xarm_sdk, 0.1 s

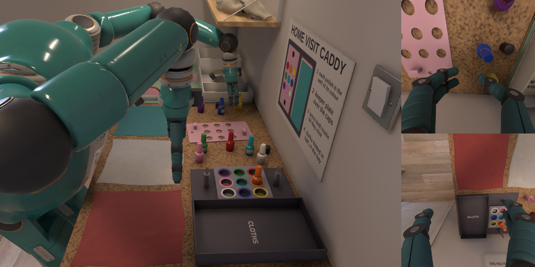R 353 -263 1051, 0 0 -100, 0 100 0, 126, tips 0 -75 146, 12 74 147, -12 74 147. L 579 377 859, 14 0 -99, 0 100 0, 34, tips 0 26 146, 12 -25 146, -12 -25 147. Base. Camera 354 -786 1411, 7 85 -52, 100 -7 3
right.set_servo_cartesian([353.1, -262.9, 1050.9, -179.9, 0.2, -180.0])
right.set_gripper_position(850)
right.move_thumb(0.0, -74.9, 145.6)
right.move_index(11.5, 73.6, 146.7)
right.move_middle(-11.5, 73.6, 146.7)
left.set_servo_cartesian([578.5, 377.1, 858.9, 179.8, 8.2, 179.9])
left.set_gripper_position(229)
left.move_thumb(0.0, 26.0, 145.7)
left.move_index(11.5, -25.2, 146.3)
left.move_middle(-11.5, -24.9, 146.8)
base.move(0.0, 0.0, 0.0)

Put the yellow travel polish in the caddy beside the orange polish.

right.set_servo_cartesian([353.1, -262.8, 1051.0, -179.8, 0.2, -180.0])
left.set_servo_cartesian([579.7, 414.1, 858.5, 179.7, 8.2, 180.0])
left.set_gripper_position(230)
left.move_thumb(0.0, 26.1, 145.6)
left.move_index(11.5, -25.3, 146.3)
left.move_middle(-11.5, -25.0, 146.8)
base.move(-0.1, 0.1, 0.0)
